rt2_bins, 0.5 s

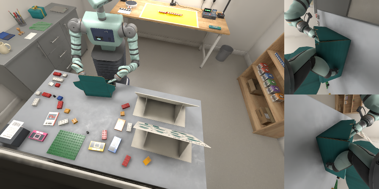R 505 -90 823, 66 -9 -75, 5 100 -7, 5, tips 10 29 104, 17 47 104, 3 47 104. L 511 113 832, 67 0 -74, 1 100 0, 20, tips 13 -26 103, 17 -60 105, 3 -57 105. Base. Camera 1166 348 1741, -57 3 -82, -5 100 7

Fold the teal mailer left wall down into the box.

0 128 128 128 128 128 128 253 128 128 128 128 128 128 128 128 128 127 132 126 127 125 128 253 128 123 125 128 133 127 128 131 127 128 128 128
